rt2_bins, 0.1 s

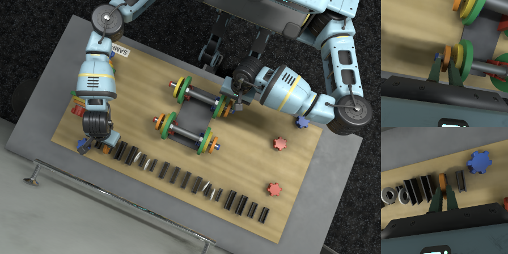R 732 -284 74, 28 0 -96, 0 -100 0, 11. L 419 81 109, 34 0 -94, 0 -100 0, 17. Base. Camera 664 36 1160, -10 -5 -99, -40 92 -1

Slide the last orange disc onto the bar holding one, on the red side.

0 128 128 132 128 128 128 255 126 128 133 128 128 128 214 128 128 128
